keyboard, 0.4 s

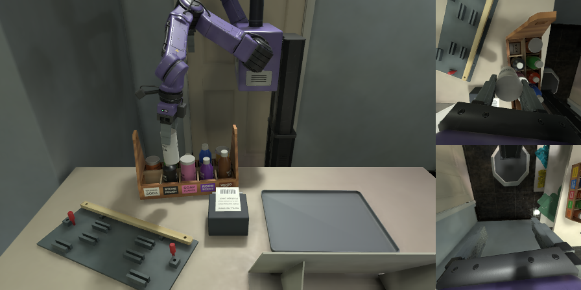R -130 219 1341, 0 100 0, 13 0 -99, 94. L -157 388 754, -14 99 3, 16 0 99, 49. Base. Camera 640, 0 49 87, 100 1 0

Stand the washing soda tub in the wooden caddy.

L> a58 f44 w24 q11 x10
